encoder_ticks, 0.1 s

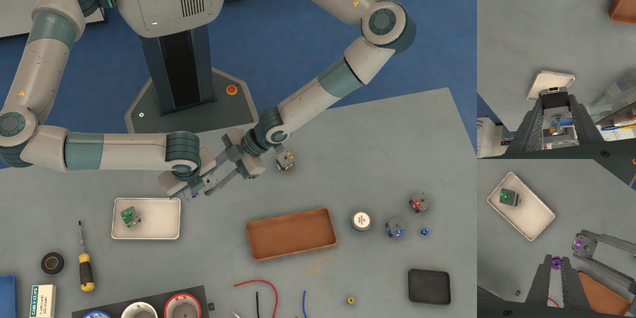R joints 99 28 -95 101 -83 88 -125, 596 -96 1017, 0 0 -100, -32 95 0, 17. L joints 105 27 -129 115 -111 8 -157, 556 -49 942, 13 -73 -67, 98 17 0, 41. Torso joints 715. Base. Camera 1046 -113 2270, -37 11 -92, 30 95 0
3170,2363,971,3200,1103,3045,622,17,3241,2355,578,3357,782,2140,257,41,715,0,0,2048

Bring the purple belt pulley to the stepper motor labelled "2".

3172,2327,972,3245,1106,3035,496,0,3241,2356,578,3358,782,2140,257,1,715,0,0,2048
